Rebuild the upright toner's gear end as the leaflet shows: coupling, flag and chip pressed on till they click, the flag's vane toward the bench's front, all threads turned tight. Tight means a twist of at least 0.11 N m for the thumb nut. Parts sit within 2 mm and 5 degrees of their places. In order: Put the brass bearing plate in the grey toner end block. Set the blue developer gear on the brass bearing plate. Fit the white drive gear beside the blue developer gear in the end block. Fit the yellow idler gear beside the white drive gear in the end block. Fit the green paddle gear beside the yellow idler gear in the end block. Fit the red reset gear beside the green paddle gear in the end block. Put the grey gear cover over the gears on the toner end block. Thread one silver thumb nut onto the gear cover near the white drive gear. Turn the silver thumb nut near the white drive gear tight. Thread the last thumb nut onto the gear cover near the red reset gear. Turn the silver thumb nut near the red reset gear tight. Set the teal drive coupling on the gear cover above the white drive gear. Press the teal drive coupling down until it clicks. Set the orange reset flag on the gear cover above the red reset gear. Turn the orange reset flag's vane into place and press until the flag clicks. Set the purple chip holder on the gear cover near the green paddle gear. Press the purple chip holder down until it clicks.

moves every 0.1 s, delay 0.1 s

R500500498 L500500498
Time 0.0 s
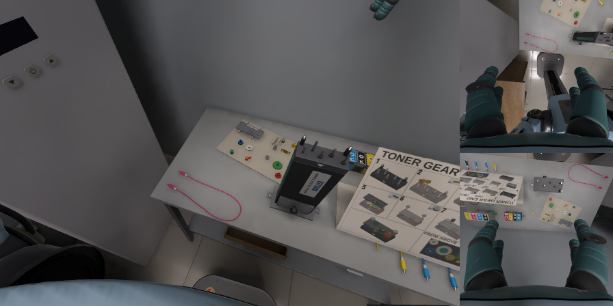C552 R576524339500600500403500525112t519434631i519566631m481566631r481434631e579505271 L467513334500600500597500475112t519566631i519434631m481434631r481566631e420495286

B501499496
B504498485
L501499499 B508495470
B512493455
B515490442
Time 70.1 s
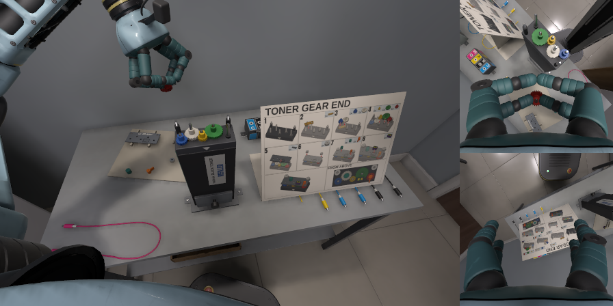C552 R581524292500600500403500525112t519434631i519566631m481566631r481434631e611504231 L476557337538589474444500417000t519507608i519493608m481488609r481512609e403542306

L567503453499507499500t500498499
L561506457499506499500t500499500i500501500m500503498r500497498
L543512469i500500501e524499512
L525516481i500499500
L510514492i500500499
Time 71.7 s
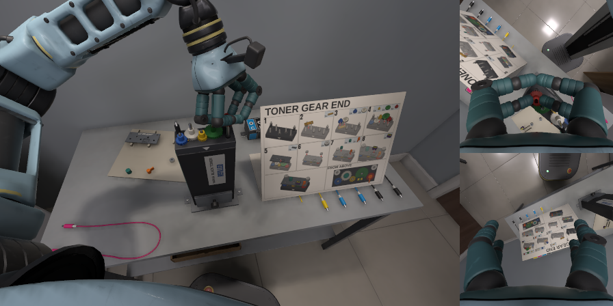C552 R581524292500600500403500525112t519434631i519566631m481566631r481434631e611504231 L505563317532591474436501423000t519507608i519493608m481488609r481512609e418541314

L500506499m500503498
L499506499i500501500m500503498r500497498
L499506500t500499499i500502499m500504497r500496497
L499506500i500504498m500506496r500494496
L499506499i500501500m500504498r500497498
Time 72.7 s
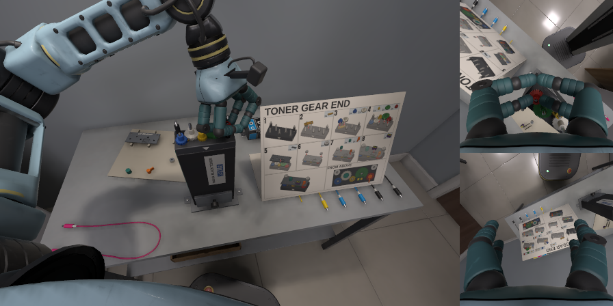C552 R581524292500600500403500525112t519434631i519566631m481566631r481434631e611504231 L505568318530593476436501423000t519507608i519493608m481488610r481512609e418542315

L499506499t500499499i500501499m500504497r500497498
L499506499m500503498
L499506499
L499506499
L499505499
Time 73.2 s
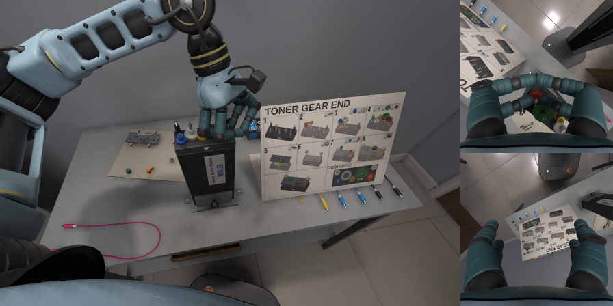C552 R581524292500600500403500525112t519434631i519566631m481566631r481434631e611504231 L505571317530593476436501423000t519507608i519493608m481488609r481512609e417544315

hold
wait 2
Lt500501500i500499500m500502499r500498499
Lt500505501i500495501m500499500r500501500
Lt500509501i500491501m500495500r500505500
Lt500510501i500490501m500494500r500506500
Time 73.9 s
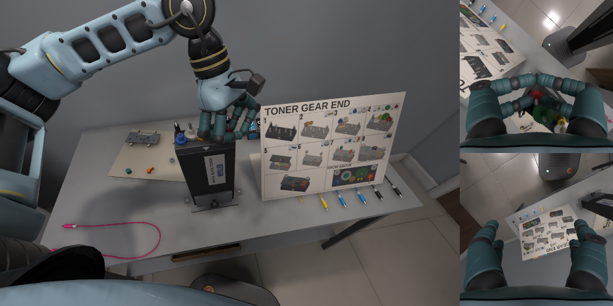C552 R581524292500600500403500525112t519434631i519566631m481566631r481434631e611504231 L505572318529593476436501423003t519510609i519491608m481487609r481513609e417544315

Lm500494500
Lt500503500m500497500
hold
hold
L500495499
L500487500
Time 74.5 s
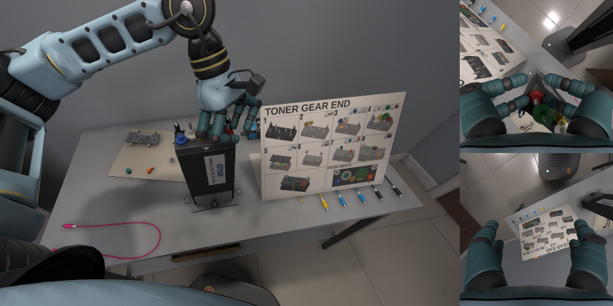C552 R581524292500600500403500525112t519434631i519566631m481566631r481434631e611504231 L505572317530593476436501423020t519518609i519482609m481482609r481518609e417544315

L500477500
L499467499
L499465498e506482500
L499469498e506484500
L500479499
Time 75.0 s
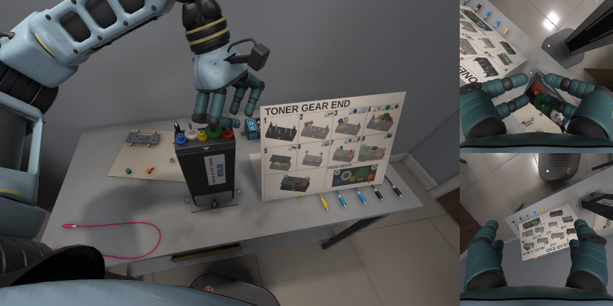C552 R581524292500600500403500525112t519434631i519566631m481566631r481434631e611504231 L505561318530593476436501423020t519518609i519482609m481482609r481518609e419540315

L500489499
hold
L499499499
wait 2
Lt500502503i500499503m500499503r500501503
Lt500512513i500489513m500489513r500511513
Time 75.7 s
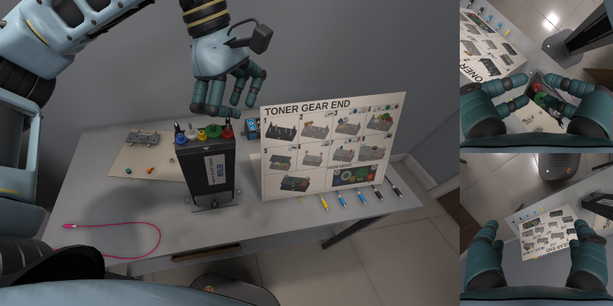C552 R581524292500600500403500525112t519434631i519566631m481566631r481434631e611504231 L505557318530593476436501423020t519518609i519482609m481482609r481518609e420537315

Lt500527520i500471521m500471521r500529521
Lt500537518i500459519m500459519r500541519
Lt500535509i500464510m500464510r500536510
hold
Li500489499m500490499r500511499
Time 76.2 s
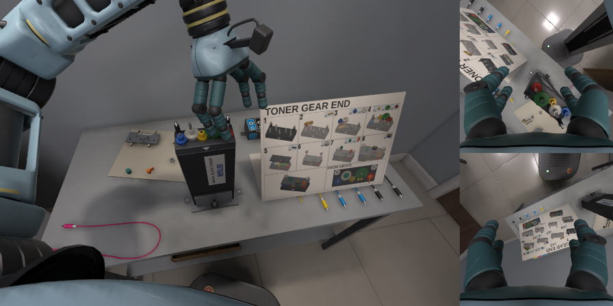C552 R581524292500600500403500525112t519434631i519566631m481566631r481434631e611504231 L505557318530593476436501423096t519557632i519444632m481444632r481556632e420537315

Li500496499m500496499r500504499
hold
L494499502501496500500t500489500i500511500m500511500r500488500
L485499508501488501500i500512500
L471498518502476502500t500490499i500511500m500511500r500489500
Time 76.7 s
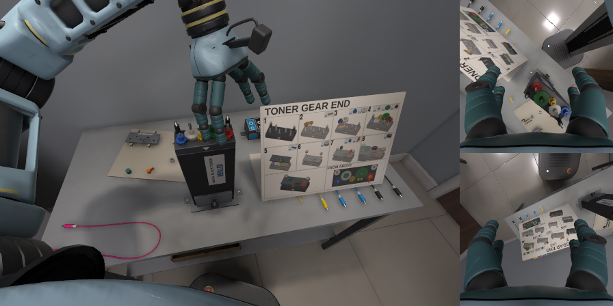C552 R581524292500600500403500525112t519434631i519566631m481566631r481434631e611504231 L504557318530593477438501422104t518559632i519440632m481440632r481560632e420537315

L455498529502462504500t500491499i500510499m500510499r500490499
L442499538502450505500t500490499i500510499m500510499r500489499
L434501543501443506500t500489500i500511500m500510500r500489500
L431506545500439506500t500499500i500502500m500501500r500498500
L431512545499438507500t500495500i500508500m500508500r500492500e469502473
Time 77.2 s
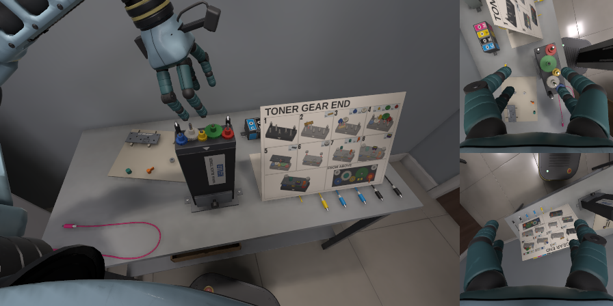C552 R581524292500600500403500525112t519434631i519566631m481566631r481434631e611504231 L480557335531595502505500400072t519544631i519456631m481455631r481544631e401538304

L433520545498437507500t500495500i500505500m500504500r500496500
L435527544497438507500t500495500m500504500r500496500
L439534541496437506500i500503500m500503500r500497500
L444539538495434505500t500495499i500509499m500509499r500490499
L450544535494432504500t500499500i500501500m500501500r500499500
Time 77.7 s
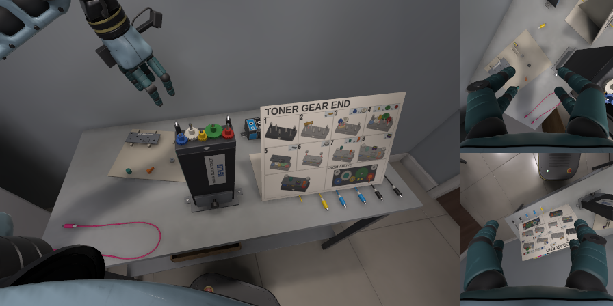C552 R581524292500600500403500525112t519434631i519566631m481566631r481434631e611504231 L455567353515598517578499437063t519539631i519461631m481460631r481539631e394541296

L453551533494431503500t500501500i500498500m500499500r500502500
L455558532494432502500
L457564530494434501500e507511509
L458568529494436500500i500499500
L459570528495437498500
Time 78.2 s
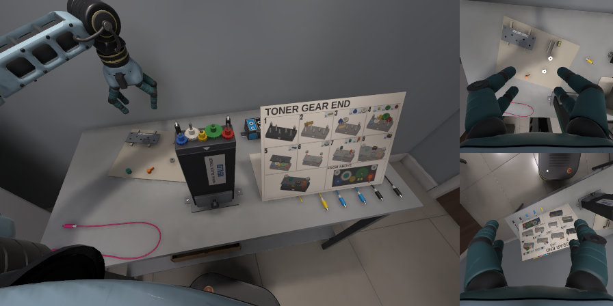C552 R581524292500600500403500525112t519434631i519566631m481566631r481434631e611504231 L433594368497600509591500541063t519539631i519461631m481461631r481539631e395547298

L460571527496437497500
L460571527497438496500
L463568524498443496500
L469561520499451497500
L478550514501464498500
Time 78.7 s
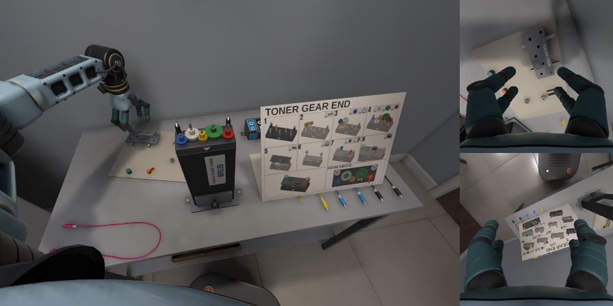C552 R581524292500600500403500525112t519434631i519566631m481566631r481434631e611504231 L417624379499600499527501596063t519539631i519461631m481461631r481539631e403556305

L488538508501480499500
L495526503
L499515500
L500507500
hold
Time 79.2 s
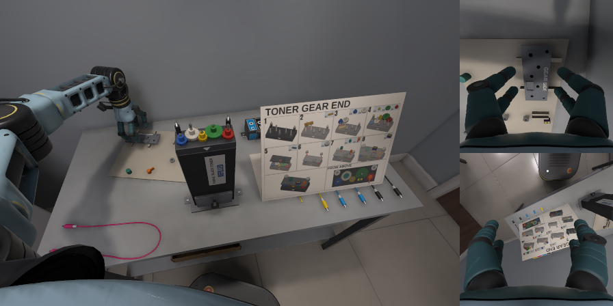C552 R581524292500600500403500525112t519434631i519566631m481566631r481434631e611504231 L413635382500600499509500600063t519539631i519461631m481461631r481539631e407561308

hold
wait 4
L501498498
hold
hold
hold
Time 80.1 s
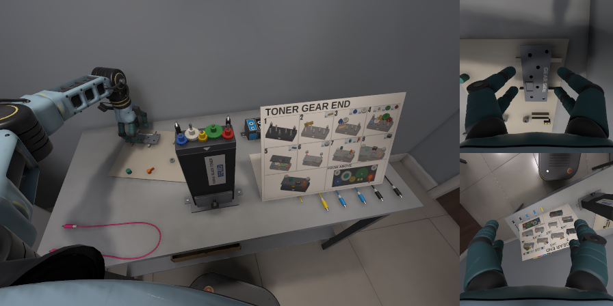C552 R581524292500600500403500525112t519434631i519566631m481566631r481434631e611504231 L413635382500600500510500600063t519539631i519461631m481461631r481539631e407561307

L502507498
L503515498
L503519498
L502518498
L501511498
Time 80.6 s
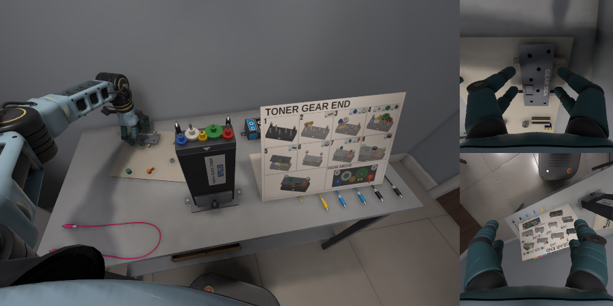C552 R581524292500600500403500525112t519434631i519566631m481566631r481434631e611504231 L414640381500600500510500600063t519539631i519461631m481461631r481539631e408562308

L501505499
hold
Lt500495500i500505500m500505500r500495500
hold
Lt500495500i500505500m500505500r500495500
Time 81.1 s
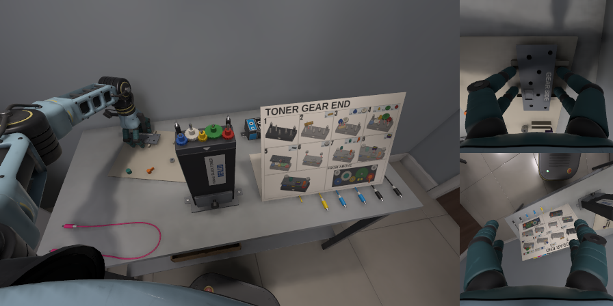C552 R581524292500600500403500525112t519434631i519566631m481566631r481434631e611504231 L414642381500600500510500600056t519536631i519464631m481463631r481536631e409564308

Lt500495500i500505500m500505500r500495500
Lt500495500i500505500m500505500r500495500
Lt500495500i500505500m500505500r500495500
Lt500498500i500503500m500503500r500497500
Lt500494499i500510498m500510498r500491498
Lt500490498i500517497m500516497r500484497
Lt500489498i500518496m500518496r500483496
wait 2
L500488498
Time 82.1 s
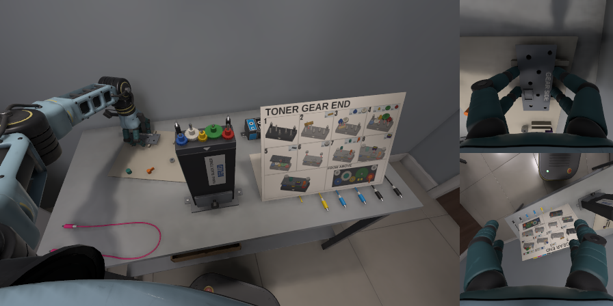C552 R581524292500600500403500525112t519434631i519566631m481566631r481434631e611504231 L414642381500600500510500600047t519531631i519468631m481468631r481531631e409564308

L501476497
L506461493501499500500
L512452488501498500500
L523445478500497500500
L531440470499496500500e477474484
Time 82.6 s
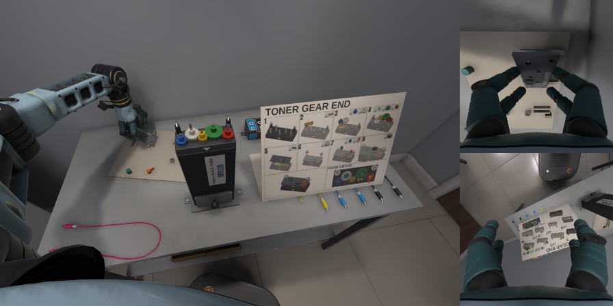C552 R581524292500600500403500525112t519434631i519566631m481566631r481434631e611504231 L417629379500600501508499600047t519531631i519468631m481479629r481521629e404559305

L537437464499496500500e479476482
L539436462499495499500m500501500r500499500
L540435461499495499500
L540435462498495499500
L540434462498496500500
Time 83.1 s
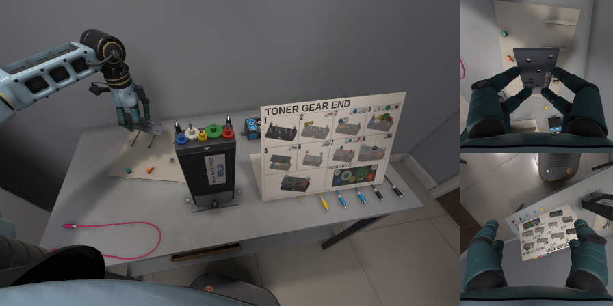C552 R581524292500600500403500525112t519434631i519566631m481566631r481434631e611504231 L434600363500600502501498600047t519531631i519468631m481485628r481516628e393548297

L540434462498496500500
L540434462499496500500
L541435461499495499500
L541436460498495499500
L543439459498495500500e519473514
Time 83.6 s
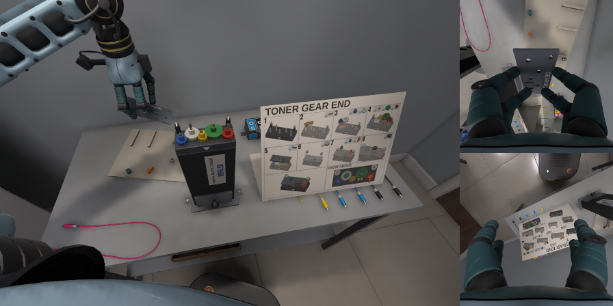C552 R581524292500600500403500525112t519434631i519566631m481566631r481434631e611504231 L451572347500600502494498600047t519531631i519468631m481485628r481516628e396541299

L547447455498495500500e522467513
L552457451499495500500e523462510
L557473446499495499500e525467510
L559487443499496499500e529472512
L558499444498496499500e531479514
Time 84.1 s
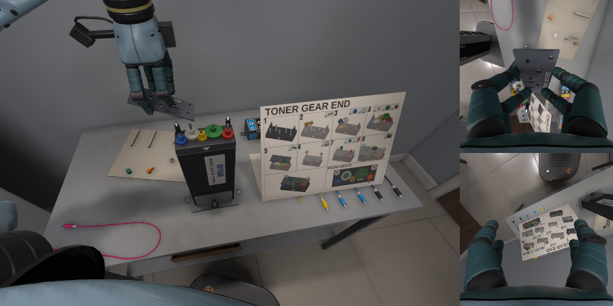C552 R581524292500600500403500525112t519434631i519566631m481566631r481434631e611504231 L471556328500600502487498599047t519531631i519468631m481485628r481516628e403530302

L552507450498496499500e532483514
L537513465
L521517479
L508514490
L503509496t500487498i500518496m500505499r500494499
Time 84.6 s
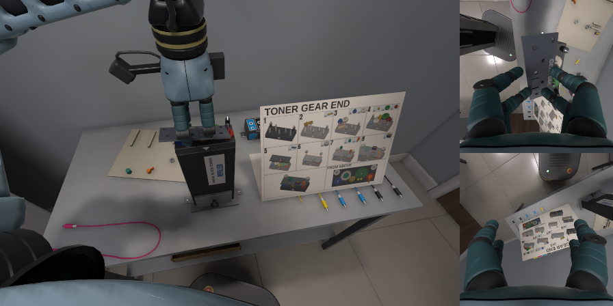C552 R581524292500600500403500525112t519434631i519566631m481566631r481434631e611504231 L488561312499600501483499599026t519522629i519481629m481485628r481516628e414524308

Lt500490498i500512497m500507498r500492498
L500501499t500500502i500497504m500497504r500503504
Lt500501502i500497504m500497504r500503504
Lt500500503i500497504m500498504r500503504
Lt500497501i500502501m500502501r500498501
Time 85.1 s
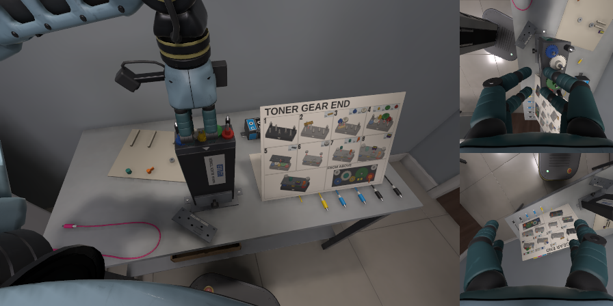C552 R581524292500600500403500525112t519434631i519566631m481566631r481434631e611504231 L488562312500600500483500599016t519517631i519485631m481485631r481515631e414524308

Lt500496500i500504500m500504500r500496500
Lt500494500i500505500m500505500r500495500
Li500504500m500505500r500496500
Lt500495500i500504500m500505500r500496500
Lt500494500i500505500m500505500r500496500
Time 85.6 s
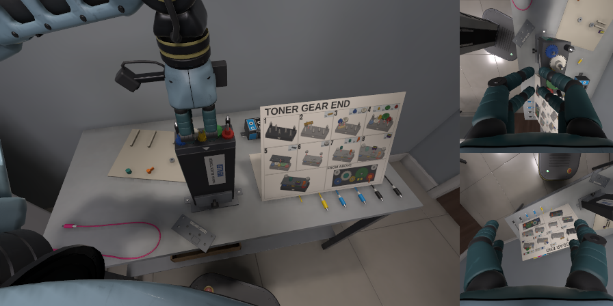C552 R581524292500600500403500525112t519434631i519566631m481566631r481434631e611504231 L488562312500600500483500599003t519510631i519490631m481491631r481509631e414524308

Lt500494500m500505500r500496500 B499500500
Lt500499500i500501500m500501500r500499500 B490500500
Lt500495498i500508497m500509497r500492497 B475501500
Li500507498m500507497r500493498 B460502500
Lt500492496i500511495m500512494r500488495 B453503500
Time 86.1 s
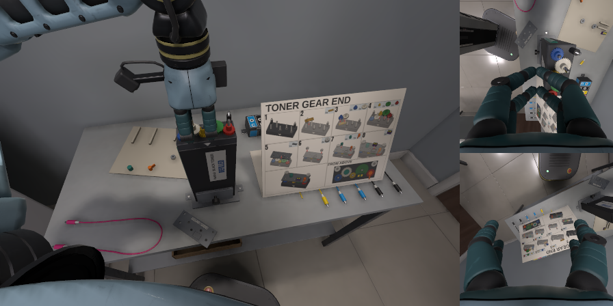C553 R581525292500600499403500525112t519434631i519566631m481566631r481434631e611504230 L488562311500600499483501599000t519506631i519493631m481495631r481507631e414524307

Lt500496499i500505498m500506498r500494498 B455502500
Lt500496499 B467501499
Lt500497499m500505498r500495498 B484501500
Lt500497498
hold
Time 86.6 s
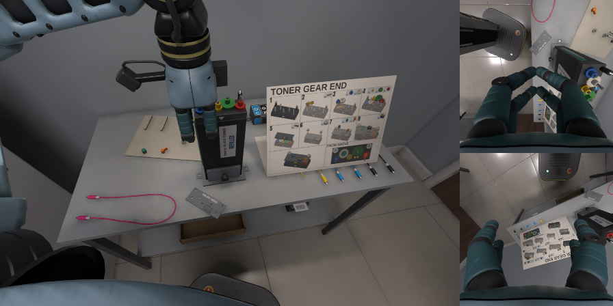C552 R581524293500600500403500525112t519434631i519566631m481566631r481434631e611504233 L488562313500600500483500599000t519506631i519493631m481494632r481507631e414525309

hold
Lm500505497
hold
hold
Li500505498
